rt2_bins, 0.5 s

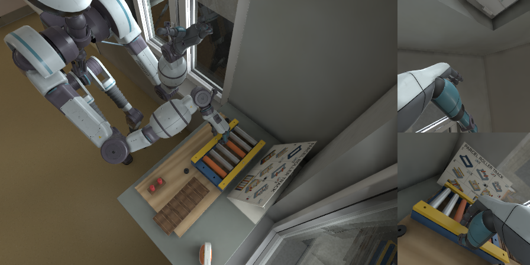R 771 162 884, 6 -6 -100, 99 -11 6, 23, tips 21 36 153, 30 79 154, 6 80 155. L 585 126 1449, 18 -66 73, -78 -55 -30, 119, tips 21 14 152, 30 -130 154, 6 -130 154. Base. Camera 1028 -362 1937, -29 39 -87, 78 62 2

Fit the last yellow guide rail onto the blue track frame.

0 128 128 123 128 128 128 238 128 128 128 128 128 128 128 128 128 128 128 128 128 128 128 0 128 128 128 128 128 128 128 128 128 128 128 128
